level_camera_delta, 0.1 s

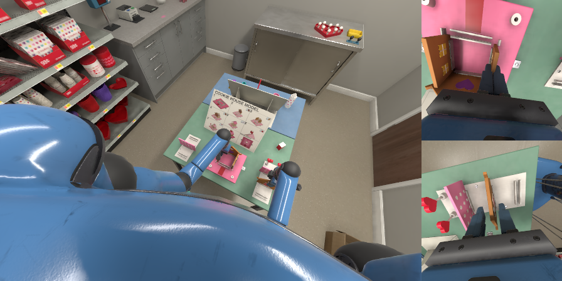R 341 812 184, 0 100 0, -48 0 -88, 31. L 67 844 375, 0 100 0, -88 0 47, 6. Base. Camera 913, 0 87 49, 100 0 0

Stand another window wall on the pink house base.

R500500500500499500469 L500501499500500500513 B500500500
